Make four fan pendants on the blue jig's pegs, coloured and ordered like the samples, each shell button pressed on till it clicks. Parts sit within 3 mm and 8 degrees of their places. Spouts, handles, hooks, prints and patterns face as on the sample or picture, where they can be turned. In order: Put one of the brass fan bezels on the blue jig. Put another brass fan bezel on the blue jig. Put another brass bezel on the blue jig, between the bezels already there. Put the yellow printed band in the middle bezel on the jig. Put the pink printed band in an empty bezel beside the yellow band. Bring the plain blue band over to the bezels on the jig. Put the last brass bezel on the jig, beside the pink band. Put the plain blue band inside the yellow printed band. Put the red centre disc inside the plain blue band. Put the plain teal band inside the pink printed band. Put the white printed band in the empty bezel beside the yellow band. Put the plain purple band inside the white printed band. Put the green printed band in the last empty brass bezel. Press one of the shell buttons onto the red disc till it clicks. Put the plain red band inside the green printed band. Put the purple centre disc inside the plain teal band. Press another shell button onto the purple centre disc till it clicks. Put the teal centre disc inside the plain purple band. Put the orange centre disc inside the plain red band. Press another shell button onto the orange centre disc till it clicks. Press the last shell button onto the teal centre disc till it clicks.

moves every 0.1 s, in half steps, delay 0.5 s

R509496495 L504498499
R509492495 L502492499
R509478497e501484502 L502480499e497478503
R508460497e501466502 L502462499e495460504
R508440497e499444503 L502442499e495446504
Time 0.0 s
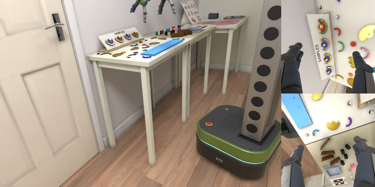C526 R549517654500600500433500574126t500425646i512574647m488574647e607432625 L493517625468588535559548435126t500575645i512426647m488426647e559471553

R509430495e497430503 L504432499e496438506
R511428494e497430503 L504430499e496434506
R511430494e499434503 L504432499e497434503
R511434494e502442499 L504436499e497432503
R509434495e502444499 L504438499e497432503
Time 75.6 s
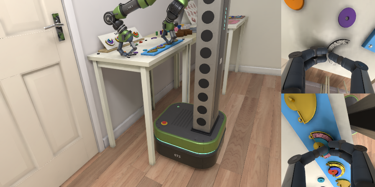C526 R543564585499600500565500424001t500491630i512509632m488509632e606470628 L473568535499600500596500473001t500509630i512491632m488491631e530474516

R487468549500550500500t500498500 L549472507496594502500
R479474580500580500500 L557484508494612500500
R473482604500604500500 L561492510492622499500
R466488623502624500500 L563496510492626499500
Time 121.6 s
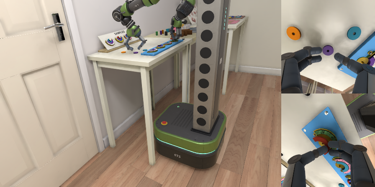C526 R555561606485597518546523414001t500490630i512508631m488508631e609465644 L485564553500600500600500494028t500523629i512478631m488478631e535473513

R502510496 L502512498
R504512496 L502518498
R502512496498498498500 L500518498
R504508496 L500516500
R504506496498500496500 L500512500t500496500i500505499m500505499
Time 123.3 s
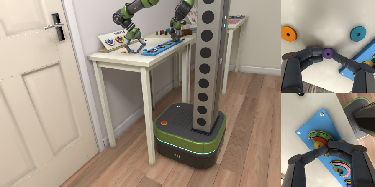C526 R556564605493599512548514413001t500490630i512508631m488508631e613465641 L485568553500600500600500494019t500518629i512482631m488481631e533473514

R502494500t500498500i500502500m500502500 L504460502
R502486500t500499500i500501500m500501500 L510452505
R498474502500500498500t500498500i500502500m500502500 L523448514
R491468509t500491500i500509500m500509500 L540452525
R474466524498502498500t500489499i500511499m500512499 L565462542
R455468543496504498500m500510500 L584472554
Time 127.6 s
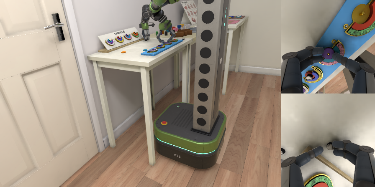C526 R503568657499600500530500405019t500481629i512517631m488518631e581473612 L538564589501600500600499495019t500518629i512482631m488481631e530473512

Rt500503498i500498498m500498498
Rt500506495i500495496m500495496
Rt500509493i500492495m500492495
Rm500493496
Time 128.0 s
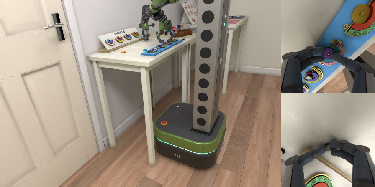C526 R503568657499600500530500405008t500487630i512512631m488513631e581473613 L538564589501600500600499495019t500518629i512482631m488481631e530473512

hold
hold
R502488498 Lt500494497i500505497m500506497
R502476498 L502498498t500499500i500501500m500501500
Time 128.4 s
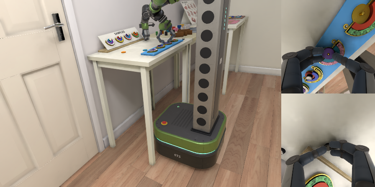C526 R503568657499600500530500405006t500488629i512511631m488512630e581473613 L538564589501600500600499495019t500518629i512482631m488481631e530473512

R504460494 L502492498t500501500i500499500m500499500
R507450485500502500500 L500484498t500503500i500497500m500497500
R520448465500504500500 L498474496500498500500
R534452438500508500500 L491468493500492500500t500503500
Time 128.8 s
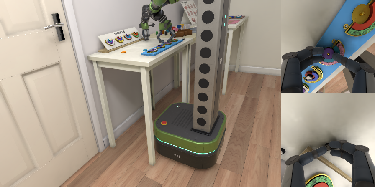C526 R503568657499600500530500405006t500488628i512511631m488512631e581473613 L538564589501600500600499495019t500518629i512482631m488481631e530474512

R551462402500512500500 L477468482500480500500
R569474371500516500500 L460470471500466502500i500499500
R582484346500520498500 L435476454500448502500
R589492334500522498500 L414482442500430502500
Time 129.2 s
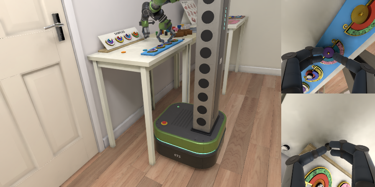C526 R504562656499600500530500405006t500488628i512511631m488512631e583473611 L538563589501600500600499495022t500520629i512481631m488480631e530473512

R593498329500524500500 L395494431500418502500
R593504329498522500500 L387504426500410502500
R593510331498522500500 L385516424498408502500
R589514340498522498500 L391524425498410502500
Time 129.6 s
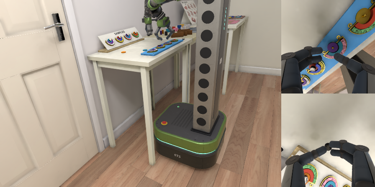C526 R511557641499600500524500403006t500488628i512511631m488512631e594473608 L534558587501600500600499506026t500522629i512479631m488479631e531473507

R577518360498518498500 L405532434498422502500
R562520387498516498500 L422536447500436502500
R543520423 L445536464500456502500
R527516452 L466530478500474502500
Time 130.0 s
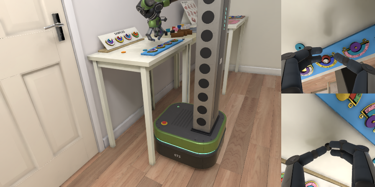C526 R525556614499600501512501401006t500488628i512511631m488512631e606472612 L518557576501600500588499547026t500522629i512479631m488479631e538471497

R512510475 L483518489498486502500
R507506487 L494510494
hold
hold
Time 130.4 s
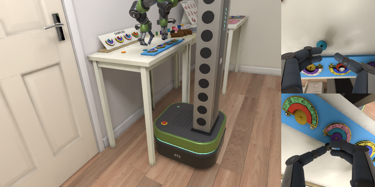C526 R537559594499600501502501400006t500488628i512511631m488512631e605472619 L504562567501600500562499579026t500522629i512479631m488479631e548470498

hold
hold
R500502500500502500500 L502504500
R500506500500504500500t500508496i500492495 L502510500502502502500
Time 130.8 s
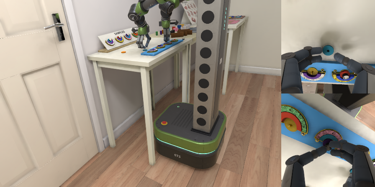C526 R539561589500600500500500400006t500488628i512511631m488512631e603472620 L501565565501600500555500584026t500522629i512479631m488479631e549470500

R500508500 L502516502
R500510500 L500516502
R500508500t500507496i500494496m500494497 L500514500
R500506500t500506497i500495497m500496498 L500510500
L500506500
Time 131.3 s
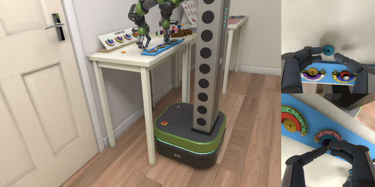C526 R539561589500600500500500400006t500488628i512511631m488512631e602472620 L501565565500600500555500584026t500522629i512479631m488479631e549470500

hold
Rt500506496
Lt500496501i500504500m500505500
Li500505500
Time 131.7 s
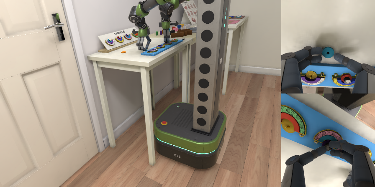C526 R539562589500600500499500400006t500488629i512510630m488511630e602472619 L501568565500600500555500583026t500522629i512479631m488479631e548470500

Lt500495500i500505500m500506500
Lt500500499i500505500m500501500
Lt500496498i500503499m500503498
Lt500495497i500503497m500503497
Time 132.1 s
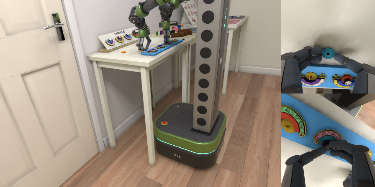C526 R539562589500600500499500400006t500488629i512511630m488511630e602472619 L501568565500600501555500583026t500522629i512479631m488479631e548470500

Lt500493497m500504497
Li500504498m500505498
Lt500493497
Lt500492497i500505498m500506498
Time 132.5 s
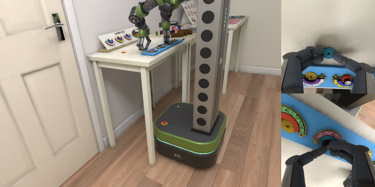C526 R539562589500600500499500400006t500488629i512511630m488511630e602472619 L501568565500600501555500583019t500519630i512483631m488483631e548470500

Lt500492496i500506497m500507497
hold
Lt500491496i500507497m500508497
R502502500 Lt500491495
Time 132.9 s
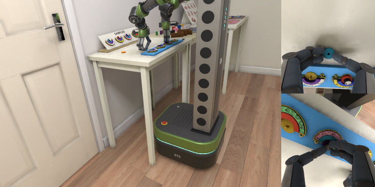C526 R539562589500600500499500400006t500488629i512511630m488511630e602472619 L501568565500600501555500583019t500519629i512482631m488482631e548470500

R502506500
R502512500 Lt500490495
R500518500t500507496
R500524500t500508496i500494497m500494498 Li500508496m500509496
R500526500t500509496i500493497
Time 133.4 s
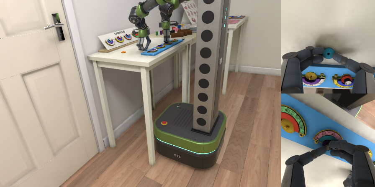C526 R539562589500600500499500400006t500488629i512511630m488511630e602472619 L501568565500600501555500583019t500518629i512482631m488482631e548470500

R502528500500500498500t500509496m500493497 Lt500490494
R502528500 Lt500489494
R502526500
R502516500
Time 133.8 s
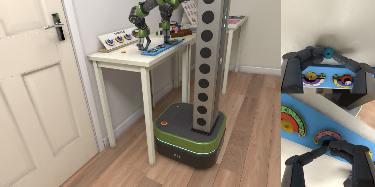C526 R539563589500600500499500400006t500488627i512511630m488512630e601472619 L501568565500600501555500583019t500518629i512482631m488482631e548470500

R502506500
R502500500
R502494500
R500492500
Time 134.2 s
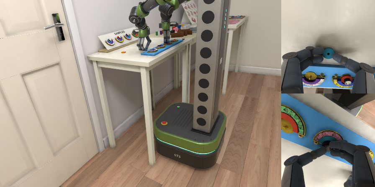C526 R539564589500600501498501400007t500488626i512511629m488512629e601472618 L501568565500600501555500583019t500518629i512482631m488482631e548470500

R500492500
Ri500492495m500492495
Rt500507496i500493496m500493496
Rt500505497i500494496m500494496
hold
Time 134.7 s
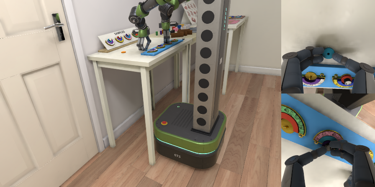C526 R539563589500600500499500400006t500488627i512511630m488512630e601472619 L501568565500600501555500583019t500518629i512482631m488482631e548471500

hold
Rm500494497
hold
R502500498
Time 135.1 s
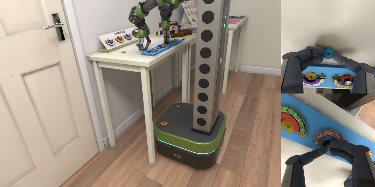C526 R539562589501600500499500400006t500489628i512512631m488512631e601472619 L501568565500600501555500583019t500518629i512482631m488482631e548470500

R502504498
R502506498
R500506500
R500504500t500503498i500497498m500497498
Rt500500501i500499500m500500499
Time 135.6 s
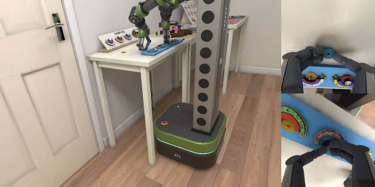C526 R539562589500600500499500400006t500488628i512511631m488512631e602472619 L501568565500600501555500583019t500518629i512482631m488482631e548470500

Rt500498500i500501500m500501500
Rt500497501i500503500m500503500
Rt500495500i500505499m500504500
Rt500490501i500509500m500508500
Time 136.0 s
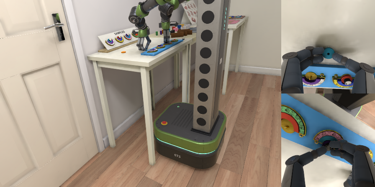C526 R539563589500600500499500400006t500488628i512511631m488512631e601472619 L501568565500600501555500583019t500518629i512482631m488482631e548470500

Rt500490501i500508500m500508500
Rt500494501
hold
Rm500501500
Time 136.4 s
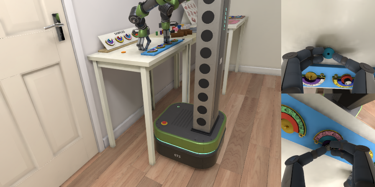C526 R539563589500600500499500400008t500487628i512512631m488513631e601472619 L501568565500600501555500583019t500518629i512482631m488482631e548470500

hold
hold
R502494500 L502488500
R500486500 L502476500
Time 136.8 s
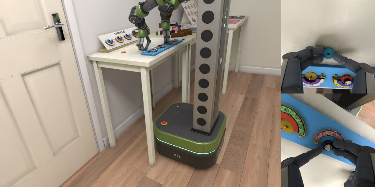C526 R539563589500600500499500400027t500477629i512521631m488521631e601472619 L501568565500600501555500583019t500518629i512482631m488482631e548470500

R498476498500496500500 L502460498
R490470497500492500500 L504450494
R468470494500480500500 L509448481
R441472490500468500500 L516452469
R407478482500450502500 L523466452
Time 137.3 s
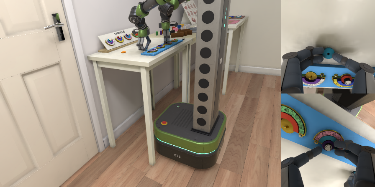C526 R539563589500600500498500400028t500477629i512522631m488522631e601472619 L501568565500600501555500583019t500518629i512482631m488482631e548470500

R380484476500432502500 L528478438
R359490468500420502500 L533496428
R347494460500412500500 L535506427
R341496455500408502500 L534516436
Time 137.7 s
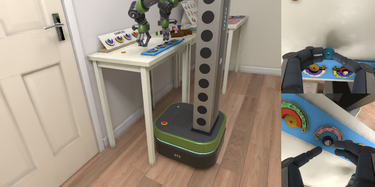C526 R536559589501600500504500400028t500477629i512522631m488522631e602472619 L501560564500600501555500583019t500518629i512482631m488482631e551469498

R340498449500406502500 L527520448
R340502445500406502500 L519520463500500500500
R342508441500406502500 L512518477
R347516438500408502500
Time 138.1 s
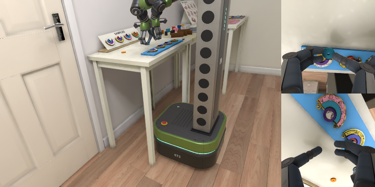C526 R518556585501600499539499408028t500477629i512522631m488522631e595473613 L505557554500600501555500583019t500518629i512482631m488482631e559466495

R355524438500412504500
R376530444498424504500
R401532453498438502500
R434530466498458502500
